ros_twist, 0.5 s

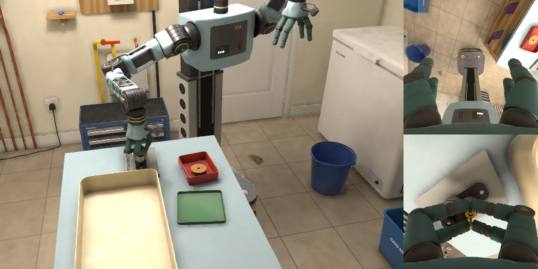R 337 -557 66, 0 0 -100, 58 -82 0, 0, tips 19 -7 108, 19 7 108, -19 7 108, -19 -7 108. L 475 2 421, 0 0 -100, 0 -100 0, 112, tips 19 66 131, 19 -66 131, -19 -66 131, -19 66 131. Base. Camera 1440 -1035 859, -71 48 -52, 56 83 0

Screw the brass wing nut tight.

right_twist: {linear: {x: 0.001, y: -0.001, z: -0.001}, angular: {x: 0.00, y: 0.00, z: -2.25}}
right_gripper: {position: 0.000}
right_thumb: {thumb_x: 0.000, thumb_y: 0.000, thumb_z: 0.000}
right_index: {index_x: 0.000, index_y: 0.000, index_z: 0.000}
right_middle: {middle_x: 0.000, middle_y: 0.000, middle_z: 0.000}
right_ring: {ring_x: 0.000, ring_y: 0.000, ring_z: 0.000}
left_twist: {linear: {x: 0.000, y: 0.000, z: 0.000}, angular: {x: 0.00, y: 0.00, z: 0.00}}
left_gripper: {position: 0.112}
left_thumb: {thumb_x: 0.000, thumb_y: 0.000, thumb_z: 0.000}
left_index: {index_x: 0.000, index_y: 0.000, index_z: 0.000}
left_middle: {middle_x: 0.000, middle_y: 0.000, middle_z: 0.000}
left_ring: {ring_x: 0.000, ring_y: 0.000, ring_z: 0.000}
cmd_vel: {linear: {x: 0.000, y: 0.000}, angular: {z: 0.000}}
